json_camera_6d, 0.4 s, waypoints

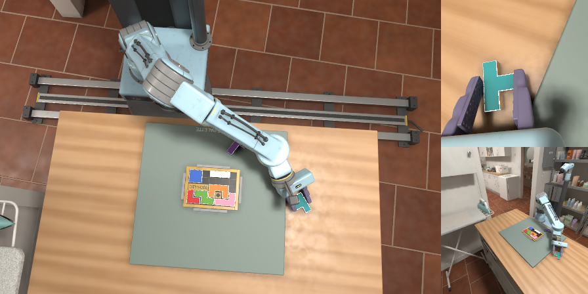R 216 171 994, 40 83 38, -88 47 -10, 38. Base. Camera 1028, -1 -22 -98
{"arm": {"position": [0.216, 0.171, 0.994], "rotation": [0.258, 0.297, -0.919, -0.880, 0.466, -0.096], "gripper": 0.038}, "base": [0.000, 0.000, 0.000]}

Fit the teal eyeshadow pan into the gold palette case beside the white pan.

{"arm": {"position": [0.212, 0.164, 0.970], "rotation": [0.251, 0.298, -0.921, -0.888, 0.450, -0.096], "gripper": 0.027}, "base": [0.000, 0.000, 0.000]}
